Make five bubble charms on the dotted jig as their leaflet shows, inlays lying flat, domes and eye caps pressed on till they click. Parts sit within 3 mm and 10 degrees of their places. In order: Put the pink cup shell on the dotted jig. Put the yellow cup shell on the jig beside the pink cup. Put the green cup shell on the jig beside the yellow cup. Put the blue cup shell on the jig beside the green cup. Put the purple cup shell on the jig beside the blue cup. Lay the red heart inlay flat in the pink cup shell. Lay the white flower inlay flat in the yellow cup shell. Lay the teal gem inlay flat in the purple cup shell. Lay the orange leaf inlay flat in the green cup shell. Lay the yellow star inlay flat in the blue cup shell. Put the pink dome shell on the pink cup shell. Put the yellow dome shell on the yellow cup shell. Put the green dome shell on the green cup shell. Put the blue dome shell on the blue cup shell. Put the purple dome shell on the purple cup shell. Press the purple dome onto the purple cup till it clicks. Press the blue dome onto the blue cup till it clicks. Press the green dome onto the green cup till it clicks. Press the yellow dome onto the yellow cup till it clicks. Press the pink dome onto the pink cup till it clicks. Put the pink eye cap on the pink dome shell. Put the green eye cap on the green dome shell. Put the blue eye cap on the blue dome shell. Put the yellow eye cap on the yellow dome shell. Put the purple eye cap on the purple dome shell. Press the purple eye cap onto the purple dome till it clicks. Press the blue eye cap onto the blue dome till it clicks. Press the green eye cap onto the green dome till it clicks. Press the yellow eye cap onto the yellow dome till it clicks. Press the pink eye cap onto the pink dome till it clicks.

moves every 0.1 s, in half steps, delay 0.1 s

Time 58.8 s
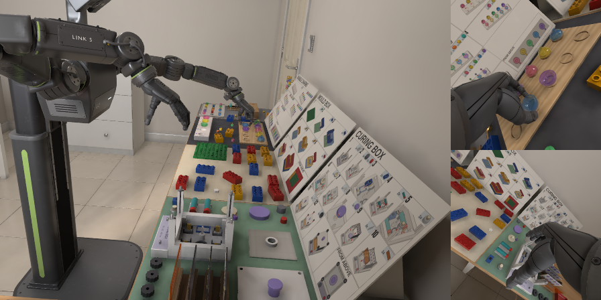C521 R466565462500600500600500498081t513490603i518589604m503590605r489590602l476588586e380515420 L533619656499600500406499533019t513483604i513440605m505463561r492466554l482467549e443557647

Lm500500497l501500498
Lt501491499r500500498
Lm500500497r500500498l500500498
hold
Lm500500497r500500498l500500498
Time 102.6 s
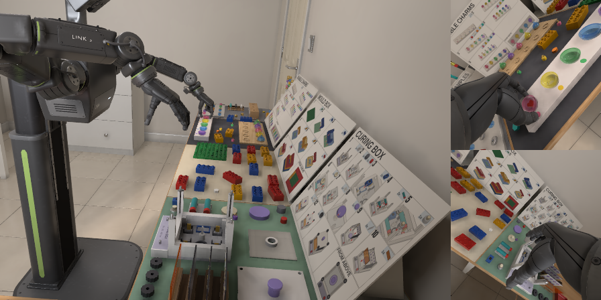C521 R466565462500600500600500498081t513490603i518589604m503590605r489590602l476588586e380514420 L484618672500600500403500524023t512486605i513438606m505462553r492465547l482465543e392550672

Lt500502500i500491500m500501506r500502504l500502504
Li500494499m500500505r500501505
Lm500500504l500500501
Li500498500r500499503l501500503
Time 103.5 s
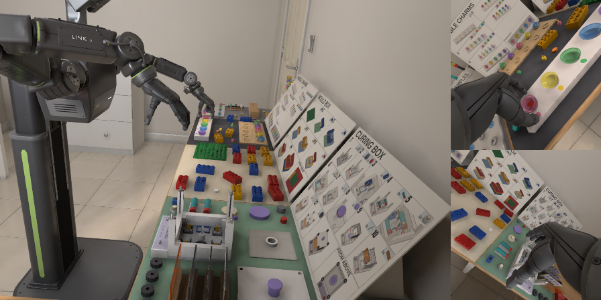C521 R466565462500600500600500498081t513490603i518589604m503590605r489590602l476588586e380514420 L484618672500600500403500524029t512489605i513431605m505464562r492466555l482467550e392550672

L498494498t501489499i501509499m500500497
L498482498t501489498i501508499r500500497
L501460496500502500500t500491499i500507500m500500497l501500498
L503434492500506498500i500507499r499500498
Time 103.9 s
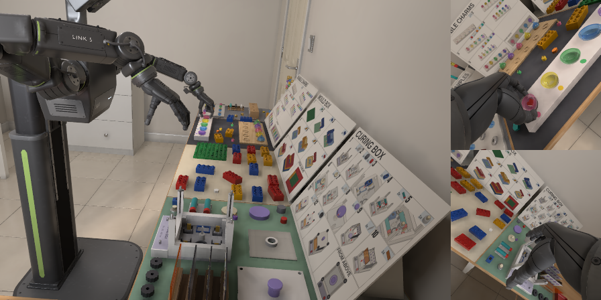C521 R466565463500600500600500498081t513490603i518589604m503590605r489590602l476588586e380514420 L484618672500600500403500524018t513481604i513437605m505464559r492466553l482467548e392550672

L510418470500510498500i500508499m500500497r499500498l500500498
L522418440500516500500t501492499i501509499r500500498l500500498
L536434410500520500500m500500497r500500498
L547454388500522500500r500499498l500500498
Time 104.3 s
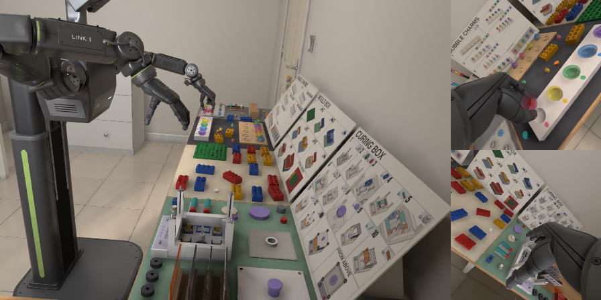C521 R466565463500600500600500498081t513490603i518589604m503590605r489590602l476588586e380514420 L486606667500600500404500529017t513481604i513438605m505464556r492466550l482467545e391549672

L551474378500524500500
L553488371500524500500t500491498m500499498r500499498l500499499
Re500500500 L549500378500524500500e575494485
L543506389500520500500
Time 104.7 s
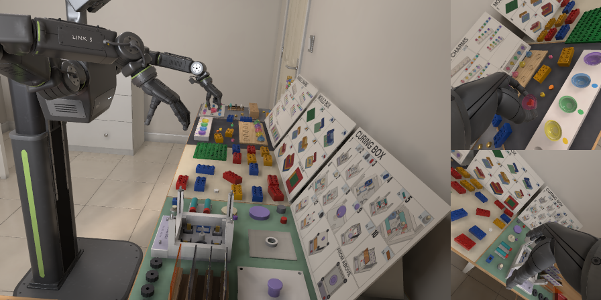C521 R466565462500600500600500498081t513490603i518589604m503590605r489590602l476588586e380514420 L494602649500600500409500541018t513481604i513438605m505463553r492465548l482466544e399549671

L534514414500516498500
L520522445t500492498r500499499l500499499
L512526470500506498500
L502524488
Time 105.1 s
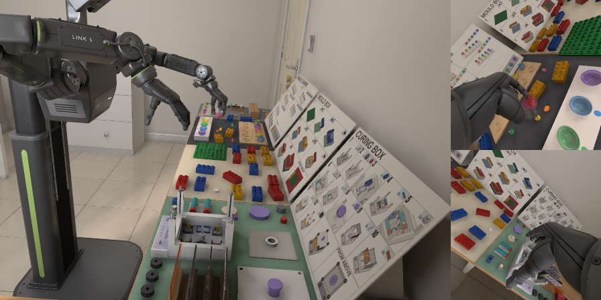C521 R466565462500600500600500498081t513490603i518589604m503590605r489590602l476588586e380514420 L499605637500600500412500548018t513481604i513438606m505462553r492464547l482465543e409548669

L499518494
hold
hold
hold
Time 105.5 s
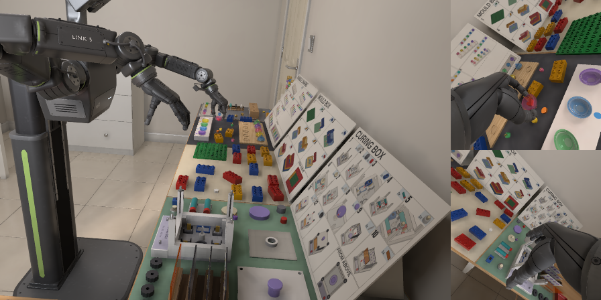C521 R466565462500600500600500498081t513490603i518589604m503590605r489590602l476588586e380514420 L500608636500600500413500549018t513481604i513438606m505462553r492464547l482465543e410549668

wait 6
L500500500498496500500
L500504502498490500500
L500516502
L498530500
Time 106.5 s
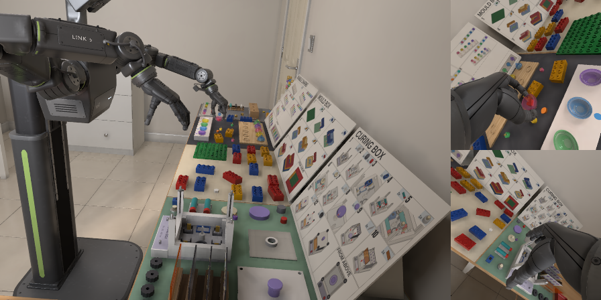C521 R466565462500600500600500498081t513490603i518589604m503590605r489590602l476588586e380514420 L500608636500600500412501547018t513481604i513438606m505462553r492464547l482465543e410549668

L498542500
L498550500
L498554500
L498552498
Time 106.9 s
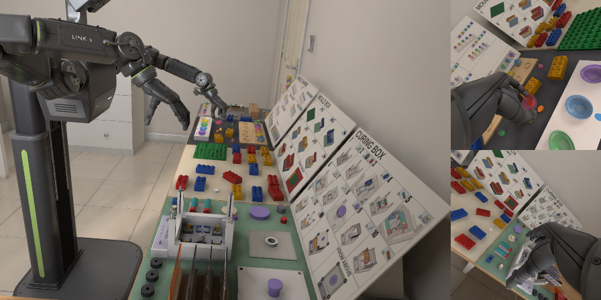C521 R466565462500600500600500498081t513490603i518589604m503590605r489590602l476588586e380514420 L500613636500600499411500545018t513481604i513438606m505462553r492464547l482465543e411550668

L498546498
L498538498
L498526500
L498520500t501492499i500509498
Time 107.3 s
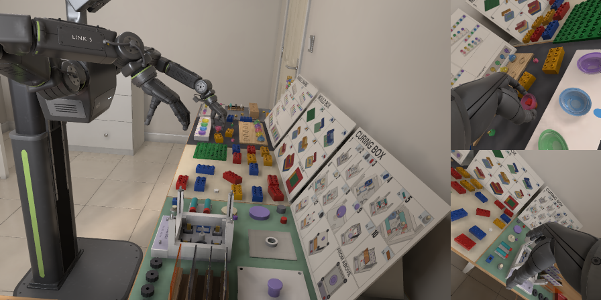C521 R466565462500600500600500498081t513490603i518589604m503590605r489590602l476588586e380514420 L500621636500600499411501545016t512480604i513439605m505462553r492464547l482465543e413552667

Li500503499
Lt500499500i499499500m500500501r500500501l500500501
Lt500500501m500500502r500501502l501501502
Li500499501m500500503r500501503
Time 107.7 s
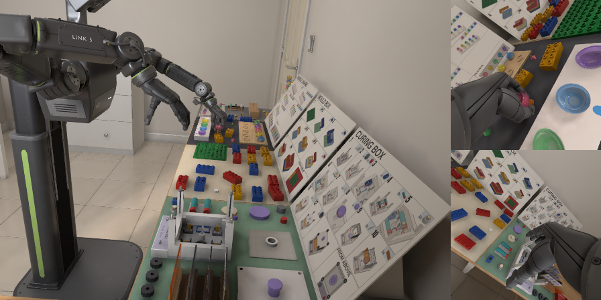C521 R466565462500600500600500498081t513490603i518589604m503590605r489590602l476588586e380514420 L500624636500600499411501545006t513473603i513446604m505463553r492464547l482465543e413553667

Ll501501502
Li500502500m500500502
Lt500498500i500503500l500500501
hold
hold
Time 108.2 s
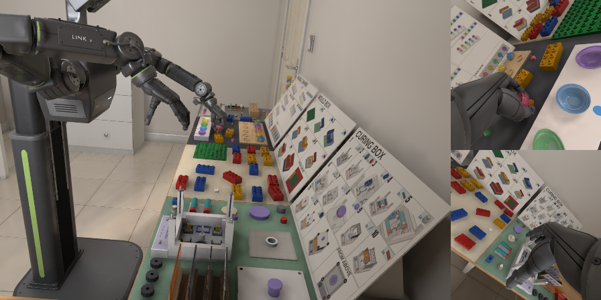C521 R466565462500600500600500498081t513490603i518589604m503590605r489590602l476588586e380514420 L500623636500600499411501545006t513473604i513445605m505463556r492465550l482466546e413553667

Lt500497499r500500501
Lm500501501
Lt500498500l500500501
Lt500499500m500500501
Lm500500501
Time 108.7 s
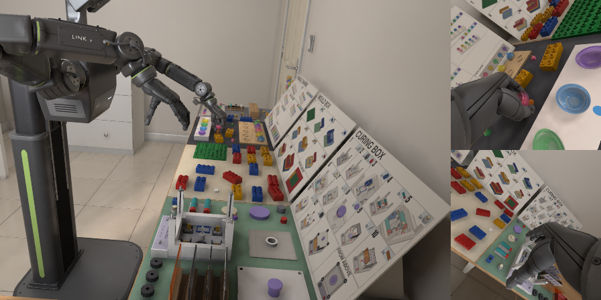C521 R466565462500600500600500498081t513490603i518589604m503590605r489590602l476588586e380514420 L500623636500600499411501545005t513472604i513445605m505464557r492465551l482466546e413553667

Lr500501501
Lt500498499i500503499m500500501
Lt500497499
Lr500500499
Lm500500499
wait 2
L498496500
L498494500
L498490500
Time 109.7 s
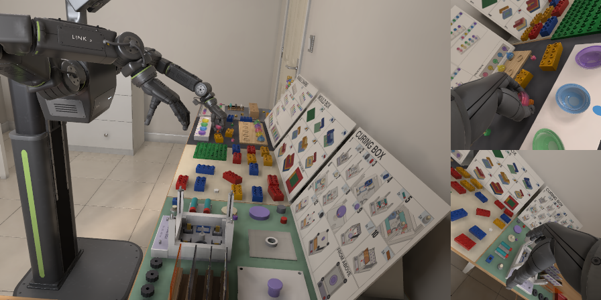C521 R466565462500600500600500498081t513490603i518589604m503590605r489590602l476588586e380514420 L500624636500600499411501545004t513472604i513446605m505464557r492466551l482466547e413553667

L498484500
L498474498
L498462500
L496444503502500500500
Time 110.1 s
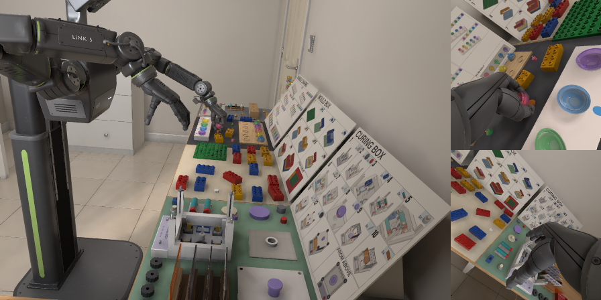C521 R466565462500600500600500498081t513490603i518589604m503590605r489590602l476588586e380514420 L500622636500600499411501545004t513472604i513446605m505464557r492466551l482466547e413552667

L493430511506500497500
L484430531509500493500
L473440554513500490500
L464458576514500488500
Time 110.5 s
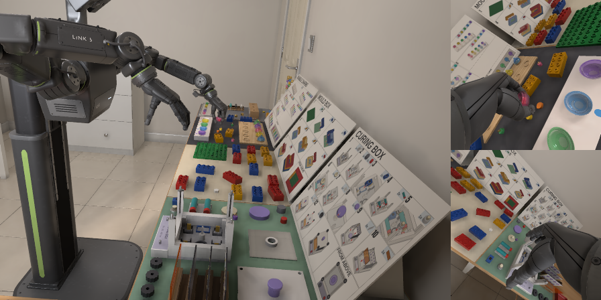C521 R466565462500600500600500498081t513490603i518589604m503590605r489590602l476588586e380514420 L499612638502600502411501545004t513472604i513446605m505464557r492466551l482466547e407550669

L458472587514500486500
L457486593514500486500
L455494593514502486500
L455498595516502486500
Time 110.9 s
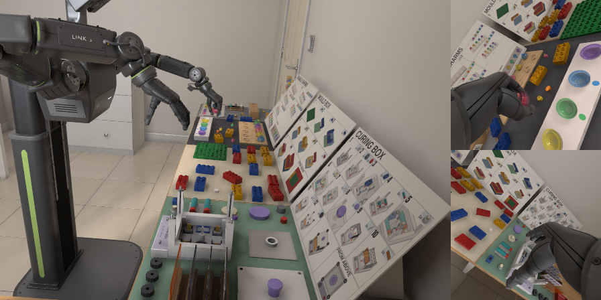C521 R466565462500600500600500498081t513490603i518589604m503590605r489590602l476588586e380514420 L494607649509599508411504545004t513472604i513446605m505464557r492466551l482466547e399549671

L455502595516500486500
Re500500500 L456506591516500486500e442506502
L459512585514500488500
L468520563513500490500
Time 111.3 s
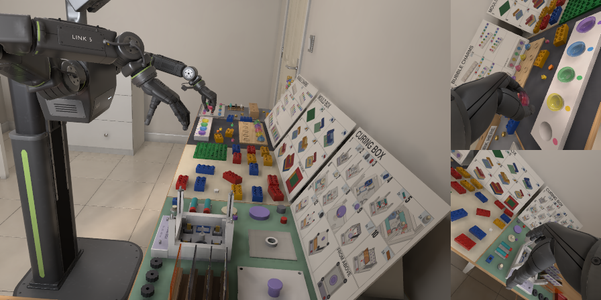C521 R466565462500600500600500498081t513490603i518589604m503590605r489590602l476588586e380514420 L488608664516597516412507546004t513472604i513446605m505464557r492466551l482466547e389549672

L480526541
L489526520
L493522509
L496514503
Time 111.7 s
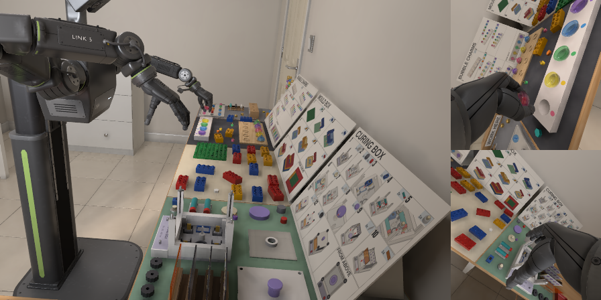C521 R466565462500600500600500498081t513490603i518589604m503590605r489590602l476588586e380514421 L484612673520596521412508547004t513472604i513446605m505464557r492466551l482466547e385550672

hold
hold
hold
hold
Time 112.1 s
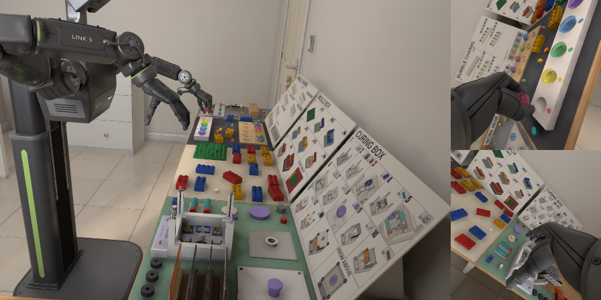C521 R466565462500600500600500498081t513490603i518589604m503590605r489590602l476588586e380514421 L484613673520596522412508547004t513472604i513446605m505464557r492466551l482466547e385550672

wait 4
L498508498
L496518499
L495524497
L496524499
L498518498
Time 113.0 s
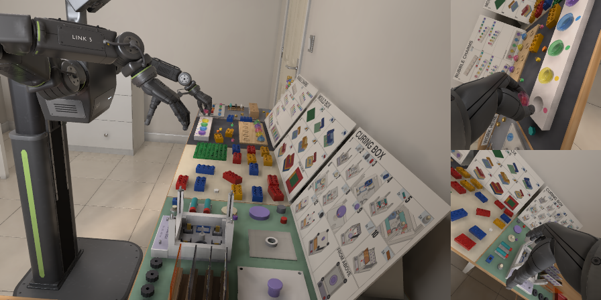C521 R466565462500600500600500498081t513490603i518589604m503590605r489590602l476588586e380514421 L484616673520596522412508547004t513472604i513446605m505464557r492466551l482466547e385550672

L498512498
L498508498
hold
hold
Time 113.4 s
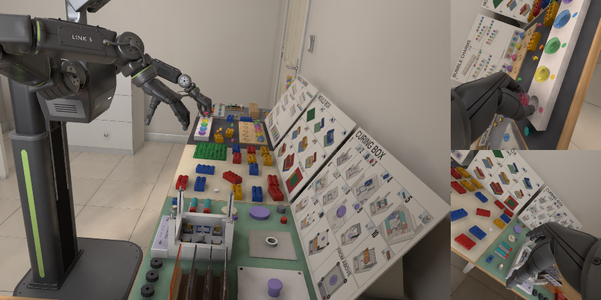C521 R466565462500600500600500498081t513490603i518589604m503590605r489590602l476588586e380514421 L483618673520596522412508547004t513472604i513446605m505464557r492466551l482466547e386550672

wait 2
Lt500499500i500501500
Lt500499500i500501500
Lt500501500i500499500
Lt500502500i500498500
Lt500503500i500497500
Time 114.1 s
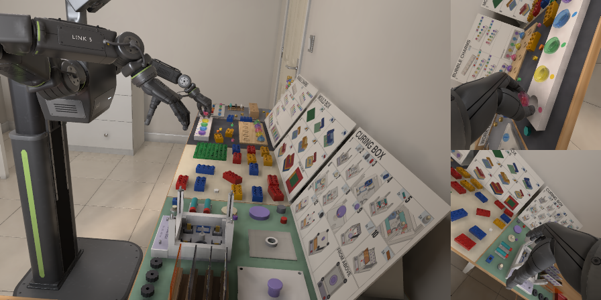C521 R466565462500600500600500498081t513490603i518589604m503590605r489590602l476588586e380514421 L483618673520596522412508547006t513473604i513445605m505464557r492466551l482466547e386550672

Lt500503500i500497500
Lt500513500i500491500m500500502r500500502l500500501
Lt500519500i500488500m500500503l500501502
Lt501520500i500491501m500500504r500500503
